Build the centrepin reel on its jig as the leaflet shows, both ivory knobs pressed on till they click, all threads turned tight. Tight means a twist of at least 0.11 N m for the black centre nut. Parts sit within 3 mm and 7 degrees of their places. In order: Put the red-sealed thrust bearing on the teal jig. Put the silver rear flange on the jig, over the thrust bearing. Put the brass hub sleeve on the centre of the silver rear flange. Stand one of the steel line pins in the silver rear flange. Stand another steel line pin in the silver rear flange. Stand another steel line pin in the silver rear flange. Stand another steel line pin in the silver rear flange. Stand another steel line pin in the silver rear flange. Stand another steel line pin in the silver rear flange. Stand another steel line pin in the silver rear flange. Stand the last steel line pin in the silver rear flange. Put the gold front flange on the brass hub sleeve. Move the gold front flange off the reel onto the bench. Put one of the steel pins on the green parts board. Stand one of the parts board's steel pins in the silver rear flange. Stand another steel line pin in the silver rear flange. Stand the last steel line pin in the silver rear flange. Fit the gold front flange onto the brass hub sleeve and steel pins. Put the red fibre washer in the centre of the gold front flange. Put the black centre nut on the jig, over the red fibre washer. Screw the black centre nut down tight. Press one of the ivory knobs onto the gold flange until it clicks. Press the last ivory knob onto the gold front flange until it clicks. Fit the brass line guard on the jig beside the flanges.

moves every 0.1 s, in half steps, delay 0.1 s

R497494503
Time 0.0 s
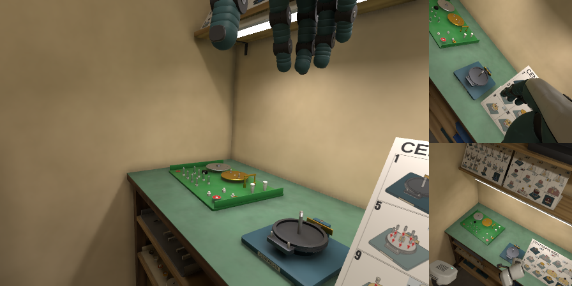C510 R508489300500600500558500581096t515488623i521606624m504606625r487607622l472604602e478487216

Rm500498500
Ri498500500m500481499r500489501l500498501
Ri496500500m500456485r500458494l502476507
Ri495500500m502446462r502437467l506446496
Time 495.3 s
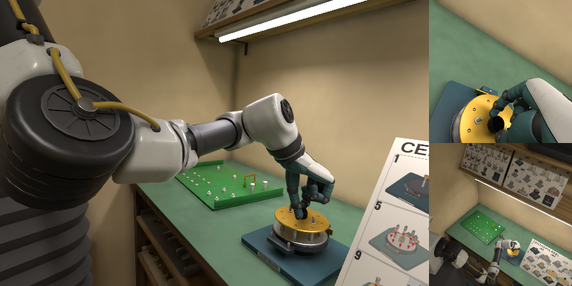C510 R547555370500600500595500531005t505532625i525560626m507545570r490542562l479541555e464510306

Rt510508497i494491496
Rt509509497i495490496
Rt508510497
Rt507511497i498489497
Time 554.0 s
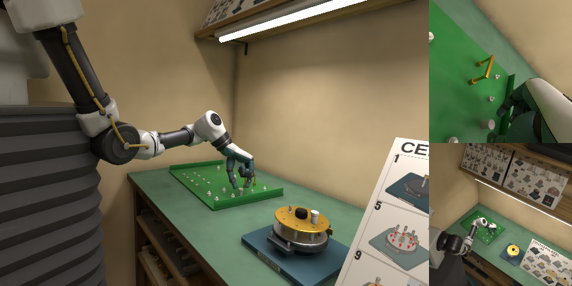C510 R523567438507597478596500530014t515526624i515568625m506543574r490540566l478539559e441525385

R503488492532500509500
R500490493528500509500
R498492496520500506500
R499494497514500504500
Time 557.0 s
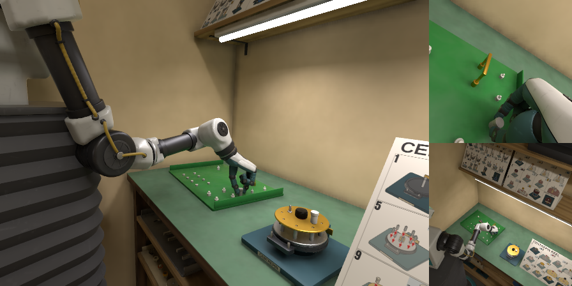C510 R523573438500600500595500530001t515535624i516558625m506544570r490540562l479540556e441528376

Rm500500497l500500498
Rm500500497r500501497l500500498
R498486499
R502474494m500500497r500501498l500501498
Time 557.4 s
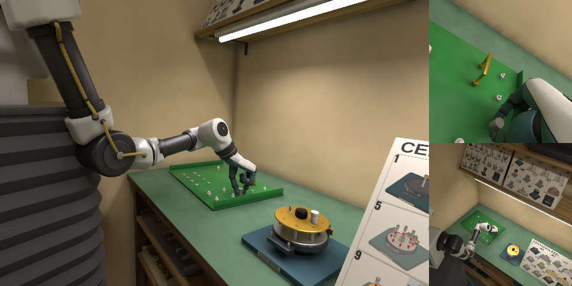C510 R523572438500600500595500530001t515535624i516558625m506544566r490541558l479540553e441528376

R508460474501504498500
R513454447500508500500
R521452421500510500500t502512497m500501499r500501499l500501499
R528454406500510500500
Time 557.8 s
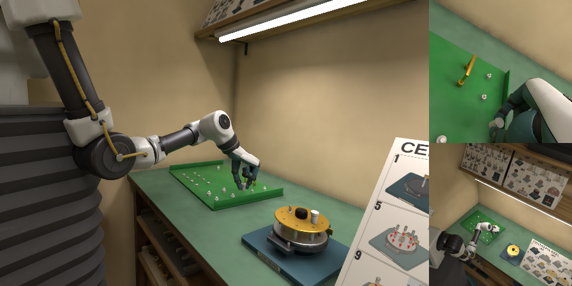C510 R526564429500600500597500526001t515535624i516558625m507544563r490541557l478541551e444529369

R530458400500512500500
R531460398500512500500r499502499
R529460397499512502500
R531460398499512502500
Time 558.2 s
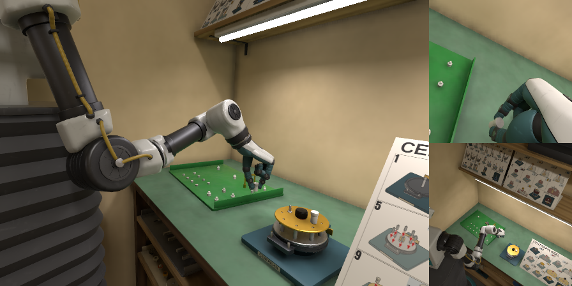C510 R532557409500600500598500518001t515535625i516558625m507545563r490543556l478542551e452528349

R530460400500512500500
R530462400498512499500
R529464402498512499500
R528466406500512500500
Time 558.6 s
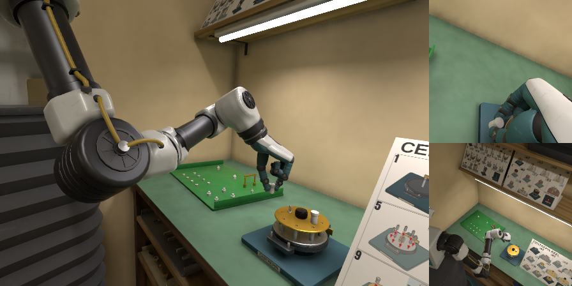C510 R538550390501600500600499510001t515535625i516558625m507545563r489543556l478542551e464516324

R525476418500510500500
R521486432499508502500
R513500458499506502500
R507510483
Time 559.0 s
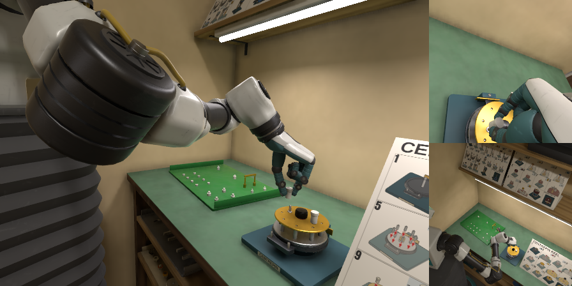C510 R543548376500600500600500504001t515535625i516558625m507545563r489543556l478542551e475494305

R500512500
R498508503
Rt503512496
hold
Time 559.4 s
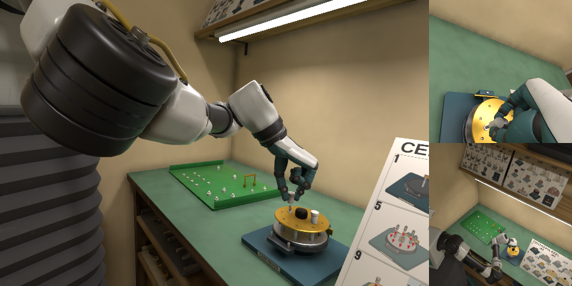C510 R543550375500600500600500504001t515535625i516558625m507545563r489543556l478542551e474496306

hold
R499498502
hold
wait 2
R499498504
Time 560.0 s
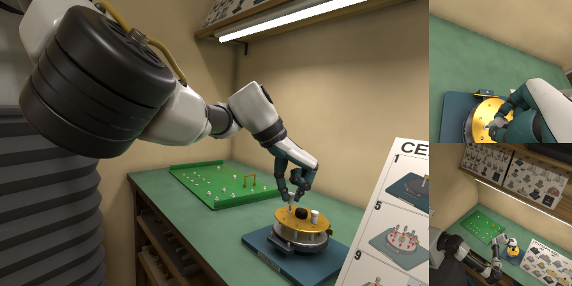C510 R543550375500600500600500504001t516536624i516558625m507545563r489543556l478542551e473497306

hold
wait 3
R499498502
R502500501
R502504501
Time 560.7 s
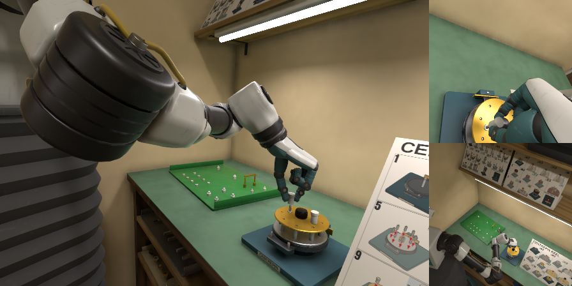C510 R543550375500600500600500504001t516536624i516558625m507545563r489543556l478542551e473497306

R499506502
R498506503
R499506502
R499508502
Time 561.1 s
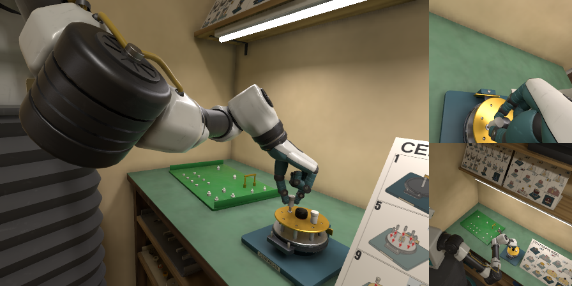C510 R543552375500600500600500504001t516536624i516558625m507545563r489543556l478542551e472500307

R499510502
R499508502
R499508502
R499508502
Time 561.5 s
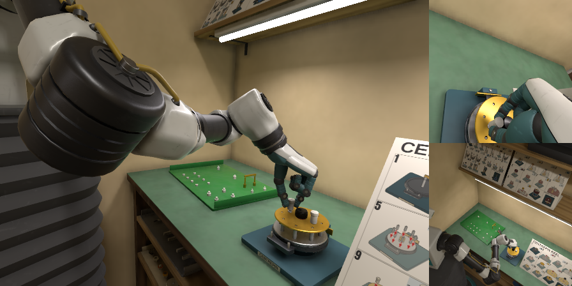C510 R543554375500600500600500504001t516535624i516558625m507545563r489543556l478542551e470502308

R499508502
hold
R499498502
hold
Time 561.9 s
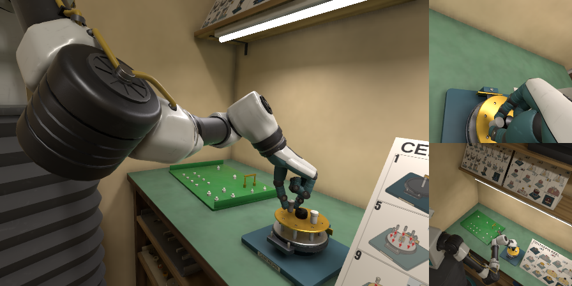C510 R543555375500600500600500504001t516536624i516558625m507545563r489543556l478542551e470503309

hold
R499498502
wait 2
R501498503
hold
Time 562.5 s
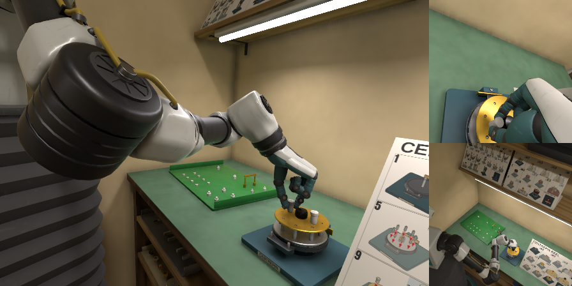C510 R543554375500600500600500504001t516535624i516558625m507545563r489543556l478542551e470503309

R501498503
R501498503
hold
hold
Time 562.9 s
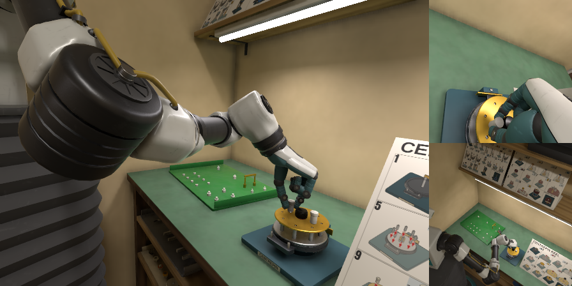C510 R543554376500600500600500504001t516535624i516558625m507545563r489543556l478542551e470503309

hold
R499502502t502520492i503482493m500500501r500499501l501500501
R499506502t503530486i505472486
R499508502t504532484i506470484
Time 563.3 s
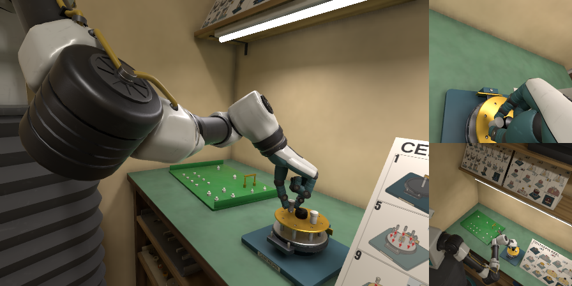C510 R543555376500600500600500504000t516536624i517558625m507545563r490543556l478542551e470503309

R501510503m500500499
R502512501i506470484r500501499l500500499
R500514500
R500518500i506471485
